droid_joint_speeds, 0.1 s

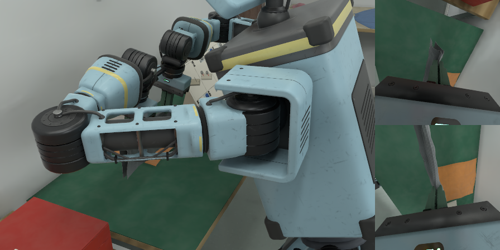R joints 111 27 -86 120 78 -96 2, 419 -71 217, 25 -2 -97, 97 2 25, 2. L joints 109 35 -83 124 -103 95 -2, 424 116 217, 25 0 -97, 97 1 25, 2. Torso joints 455. Base. Camera -146 869 721, 41 -79 -46, -89 -44 -4

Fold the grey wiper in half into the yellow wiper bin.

[0.00, 0.00, 0.00, 0.00, 0.00, 0.00, 0.00, 0.97, 0.00, 0.00, 0.00, 0.00, 0.00, 0.00, 0.00, 0.97, 0.000, -0.029, -0.045, 0.04]
